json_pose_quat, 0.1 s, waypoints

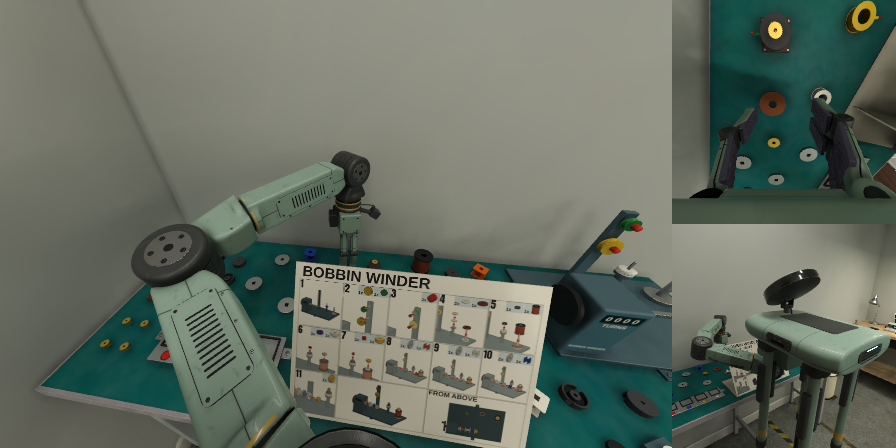R 715 51 115, -5 1 -100, -96 -28 5, 68. Base. Camera 243 12 555, 80 11 -58, 14 -99 0
{"arm": {"position": [0.715, 0.051, 0.115], "rotation": [0.011, 0.799, -0.601, -0.024], "gripper": 0.068}, "base": [0.000, 0.000, 0.000]}

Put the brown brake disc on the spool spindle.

{"arm": {"position": [0.728, 0.079, 0.069], "rotation": [0.001, 0.798, -0.602, -0.002]}}
